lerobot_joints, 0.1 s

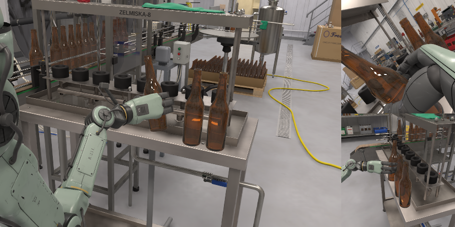R joints -58 23 99 -54 -48 114, 575 559 133, 54 81 -21, 83 -49 24, 60, tips 19 15 149, 27 94 150, 5 95 150, -16 93 145. Torso joints 577. Camera 158 -426 498, 41 84 -36, 91 -42 6
{"j1.pos": -57.7, "j2.pos": 23.2, "j3.pos": 98.9, "j4.pos": -53.8, "j5.pos": -48.5, "j6.pos": 114.3, "grip.pos": 53, "thumb_x.pos": 19.4, "thumb_y.pos": 14.8, "thumb_z.pos": 148.5, "index_x.pos": 27.3, "index_y.pos": 94.2, "index_z.pos": 150.2, "middle_x.pos": 4.9, "middle_y.pos": 94.6, "middle_z.pos": 150.0, "ring_x.pos": -16.0, "ring_y.pos": 93.3, "ring_z.pos": 144.9, "t1.pos": 577.4}

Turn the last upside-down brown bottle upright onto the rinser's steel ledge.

{"j1.pos": -57.1, "j2.pos": 21.8, "j3.pos": 98.0, "j4.pos": -54.3, "j5.pos": -45.5, "j6.pos": 124.6, "grip.pos": 40, "thumb_x.pos": 20.9, "thumb_y.pos": 36.8, "thumb_z.pos": 145.5, "index_x.pos": 27.3, "index_y.pos": 82.8, "index_z.pos": 148.8, "middle_x.pos": 5.2, "middle_y.pos": 88.1, "middle_z.pos": 148.8, "ring_x.pos": -15.5, "ring_y.pos": 89.5, "ring_z.pos": 144.8, "t1.pos": 577.5}
